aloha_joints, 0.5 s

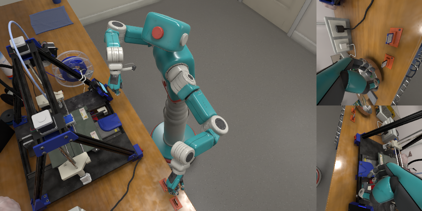R joints 120 10 -81 92 -79 79 -151, 311 78 180, -15 -17 -97, 52 82 -23, 6, tips 11 20 72, 11 42 73, 4 28 49, -7 27 43, -14 25 39. L joints -42 65 76 97 -125 84 151, 209 519 94, -30 52 -80, -95 -13 28, 13, tips 10 -19 82, 15 -42 82, 3 -42 82, -7 -26 44, -14 -25 40. Torso joints 235. Camera 339 696 921, -17 -55 -82, -95 31 -1
[-0.730, 1.143, 1.328, 1.700, -2.183, 1.472, 2.629, 0.21, 0.010, -0.019, 0.082, 0.015, -0.042, 0.082, 0.003, -0.042, 0.082, -0.007, -0.026, 0.044, -0.014, -0.025, 0.040, 2.086, 0.178, -1.422, 1.612, -1.372, 1.375, -2.635, 0.09, 0.011, 0.020, 0.072, 0.011, 0.042, 0.073, 0.004, 0.028, 0.049, -0.007, 0.027, 0.043, -0.014, 0.025, 0.039, 0.235]

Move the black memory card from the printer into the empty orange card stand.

[-0.721, 1.130, 1.390, 1.747, -2.180, 1.551, 2.619, 0.21, 0.010, -0.019, 0.082, 0.015, -0.043, 0.082, 0.004, -0.043, 0.083, -0.007, -0.026, 0.044, -0.013, -0.025, 0.040, 2.086, 0.178, -1.422, 1.612, -1.372, 1.375, -2.635, 0.09, 0.011, 0.020, 0.072, 0.011, 0.042, 0.073, 0.004, 0.029, 0.048, -0.007, 0.027, 0.043, -0.014, 0.025, 0.039, 0.235]
